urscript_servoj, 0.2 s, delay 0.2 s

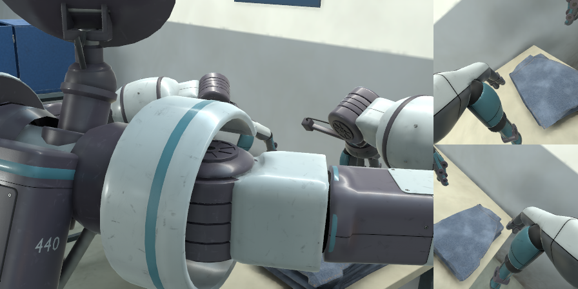R joints 113 75 -88 132 55 -77 71, 615 -318 295, 5 -1 -100, 98 -19 5, 119, tips 22 -14 152, 30 130 154, 6 130 155. L joints 95 33 -70 110 52 -75 45, 722 -36 266, 4 -3 -100, -88 48 -5, 119, tips 21 14 152, 30 -130 153, 6 -130 154. Torso joints 486. Base. Camera -403 -426 733, 86 39 -32, 42 -91 3
servoj([1.9730, 1.3122, -1.5382, 2.3007, 0.9543, -1.3467, 1.2432]) # right
rq_move(0) # right
set_thumb([0.022, -0.014, 0.152]) # right
set_index([0.030, 0.130, 0.154]) # right
set_middle([0.006, 0.130, 0.155]) # right
servoj([1.6572, 0.5778, -1.2242, 1.9195, 0.9071, -1.3119, 0.7772]) # left
rq_move(0) # left
set_thumb([0.021, 0.014, 0.152]) # left
set_index([0.030, -0.130, 0.153]) # left
set_middle([0.006, -0.130, 0.154]) # left
set_torso([0.486])
set_base([0.000, 0.000, 0.0000])

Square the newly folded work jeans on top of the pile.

halt
